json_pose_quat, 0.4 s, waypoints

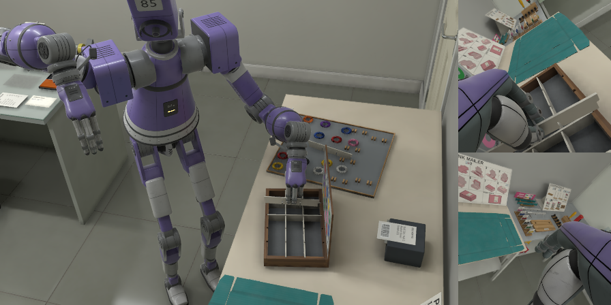R 431 -321 571, 0 0 -100, 100 0 0, 96, tips 15 -12 123, 21 106 124, 4 106 125, -13 107 122. L 457 242 101, 10 -8 -99, -86 49 -12, 0, tips 14 -40 124, 23 -52 125, 6 -54 125, -10 -42 56. Base. Camera 1574 -434 1397, -71 30 -64, 43 90 -6
{"right": {"position": [0.431, -0.321, 0.571], "rotation": [0.000, -0.707, -0.707, 0.000], "gripper": 0.096, "thumb": [0.015, -0.012, 0.123], "index": [0.021, 0.106, 0.124], "middle": [0.004, 0.106, 0.125], "ring": [-0.013, 0.107, 0.122]}, "left": {"position": [0.457, 0.242, 0.101], "rotation": [0.022, -0.500, 0.863, -0.059], "gripper": 0.000, "thumb": [0.014, -0.040, 0.124], "index": [0.023, -0.052, 0.125], "middle": [0.006, -0.054, 0.125], "ring": [-0.010, -0.042, 0.056]}, "base": [0.000, 0.000, 0.000]}

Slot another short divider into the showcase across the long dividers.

{"right": {"position": [0.431, -0.321, 0.572], "rotation": [0.001, -0.707, -0.707, 0.000]}, "left": {"position": [0.525, 0.216, 0.079], "rotation": [0.018, -0.529, 0.847, -0.046], "thumb": [0.017, -0.059, 0.116], "index": [0.021, -0.043, 0.121], "middle": [0.005, -0.045, 0.121]}}
